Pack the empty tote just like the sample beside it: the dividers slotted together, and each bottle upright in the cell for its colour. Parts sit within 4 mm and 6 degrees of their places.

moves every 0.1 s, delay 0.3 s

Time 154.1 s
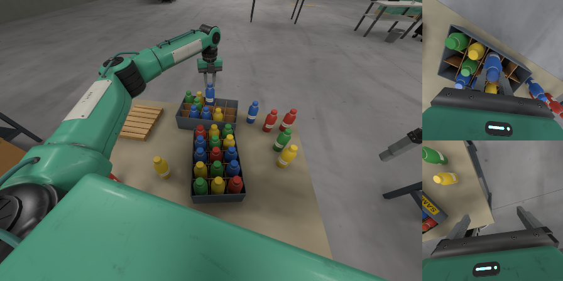C551 R618573293500600500595500468110e655534208 L496601422500600500599500516028e430554356 E518551

hold
L499500499
hold
hold
hold
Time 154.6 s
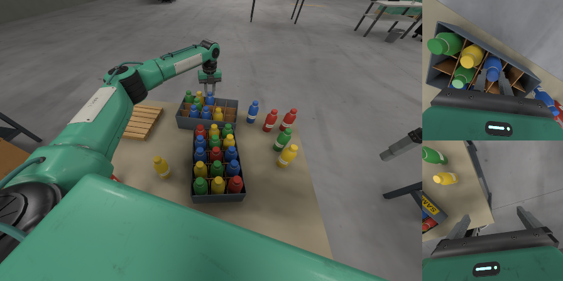C551 R618572293500600500595500468110e655534208 L496612422500600500599500516028e429559356 E518551

L500501499
L500504499500500500520
hold
L499500499
hold
L499498499
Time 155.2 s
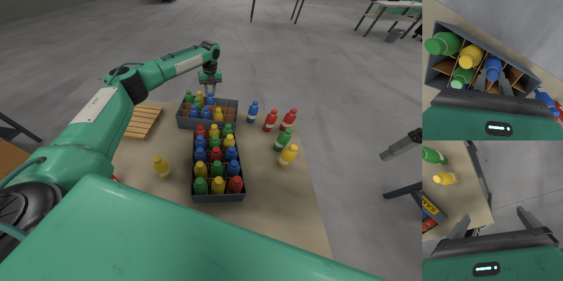C551 R618572293500600500595500468110e655534208 L496613422500600500599500516033e430560356 E518551

L499491499
L499483499
L499473499
L499468498
L499469499
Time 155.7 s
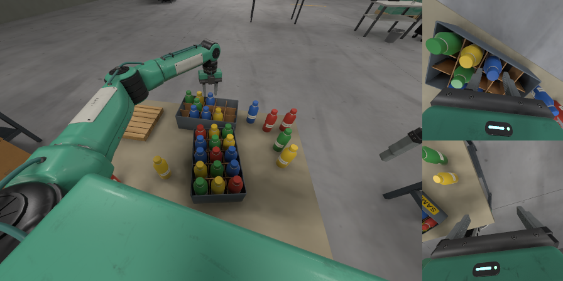C551 R618572293500600500595500468110e655534208 L496611422500600500599500516048e430559356 E518551

L498476499
L498490499
L498501499e502499500
L498505499e502499500
hold
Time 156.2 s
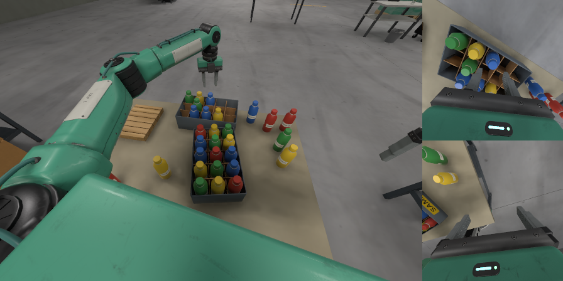C551 R618572293500600500595500468110e655534208 L496597422500600500599500516048e430553356 E518551

hold
hold
B500500501
B500501508
B501502520
B501503535
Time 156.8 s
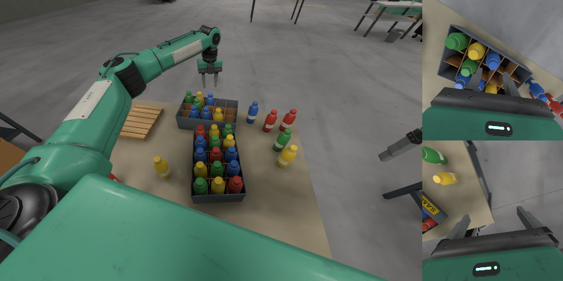C551 R618573293500600500595500468110e655534208 L496599422500600500599500516048e430553356 E518551

B501504548
B501506558
B501507567
B501507572
B501506574
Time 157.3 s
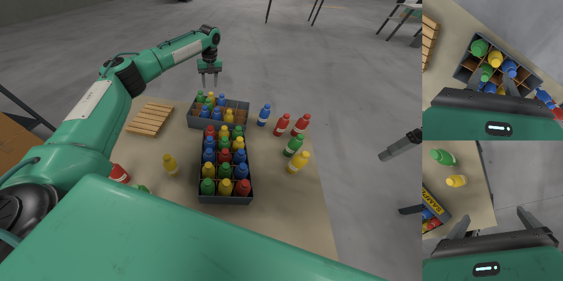C551 R617573293500600500595500468110e654534208 L496599422500600500599500516048e429553356 E518551

B501506572
B501507569
B501506560
B501505549
B501503537
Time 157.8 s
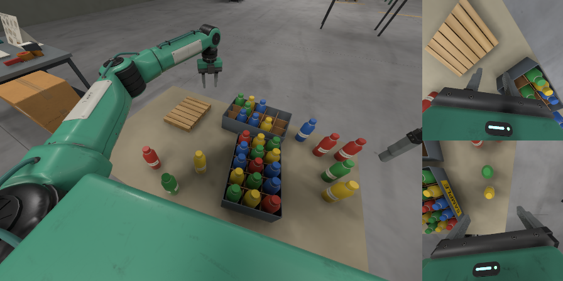C551 R618573293500600500595500468110e655534208 L496599422500600500599500516048e430553356 E518551

B501502523
hold
hold
hold
hold
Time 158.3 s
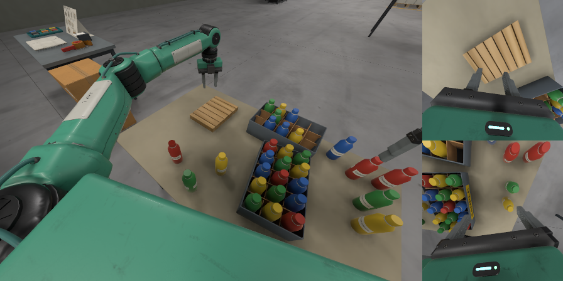C551 R618573293500600500595500468110e655534208 L496599422500600500599500516048e430553356 E518551

hold
L494497490
L490494479
L483494467
L479496457
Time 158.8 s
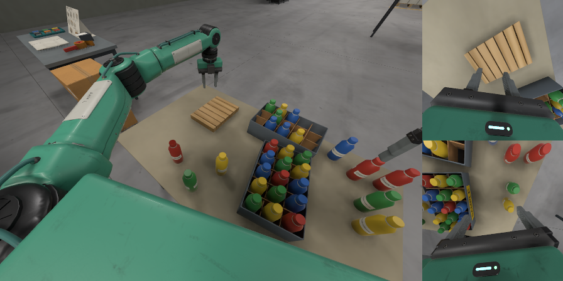C551 R618573293500600500595500468110e655534208 L496599422500600500599500516048e430553356 E518551

L477497453e457501490
L477498452
L478498452
L478499452
L477499451
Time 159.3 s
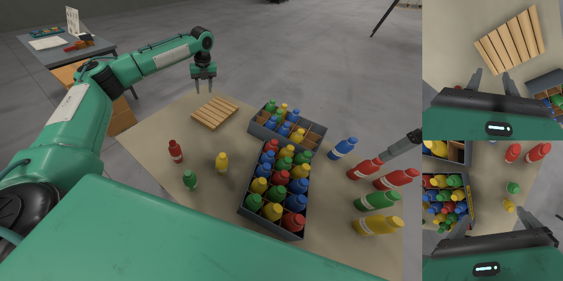C551 R618573293500600500595500468110e655534208 L488598404500600501599500516048e410554352 E518551

L477499452
L477499451e468500482
L477500451e469498481
L477500452e470499480
L478501452e473501480
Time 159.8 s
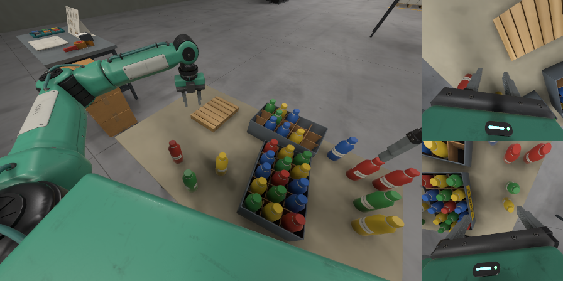C551 R618573293500600500595500468110e655534208 L476597378500600501599500516048e390556344 E518551

L478502453e474500479
L479506455
L482511462
L486515470
L492515482
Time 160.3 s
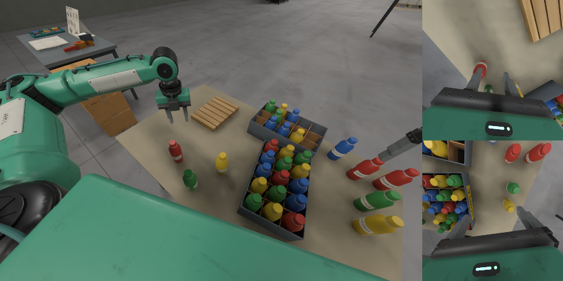C551 R618573293500600500595500468110e655534209 L464598353500600501599500516048e374556333 E518551

L496512492
L499506497
hold
hold
hold
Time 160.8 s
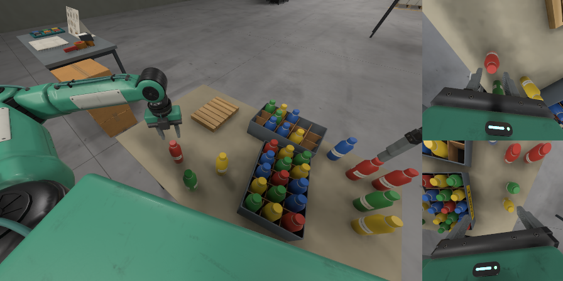C551 R618574293500600500595500468110e655534209 L458605340500600500599500516048e366558326 E518551

hold
L499507499
L499515497501500500500
L498519497
L499519498
L499515500
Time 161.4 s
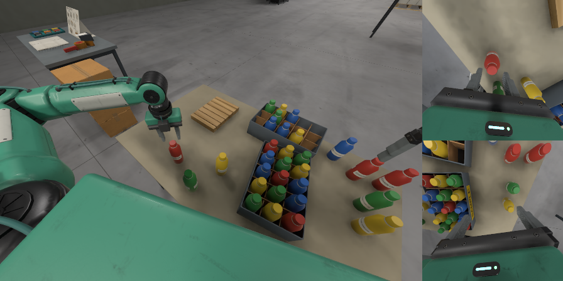C551 R618574293500600500595500468110e655534209 L458608340500600500599500516048e366559325 E518551

L500510499
L500504499
hold
hold
L499499499500500500460
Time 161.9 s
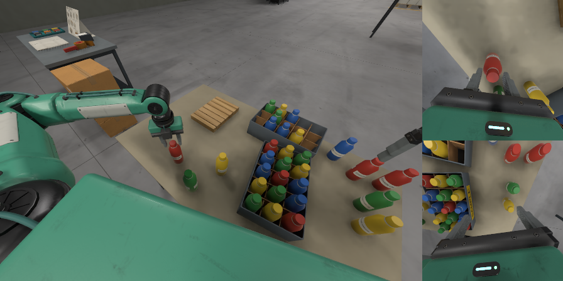C551 R618574293500600500595500468110e655534209 L458616339500600500599500516048e366562325 E518551

L499500500500500500460
L499500500500500500466
hold
L500500499
hold
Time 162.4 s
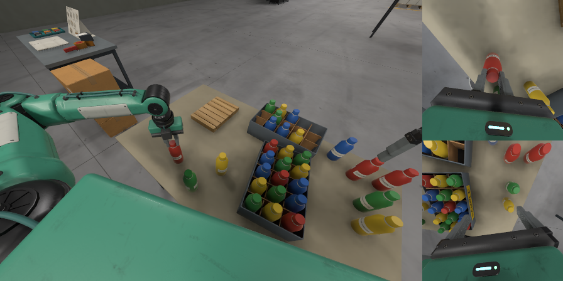C551 R618574293500600500595500468110e655534209 L458616339500600500599500516028e366562325 E518551

hold
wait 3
L500488499
L501475500
L506462502e508486509
L512454505e515482516
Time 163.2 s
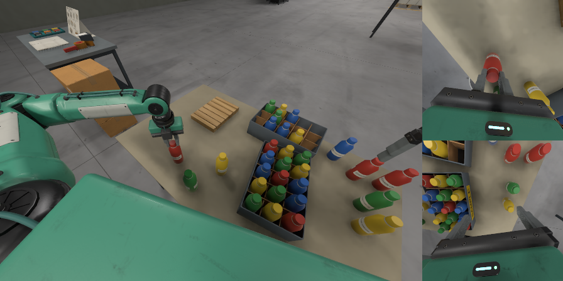C551 R618574293500600500595500468110e655534209 L458616339500600500599500516028e366562325 E518551

L521453509
L529457512
L536464515
L540469517
L542475519
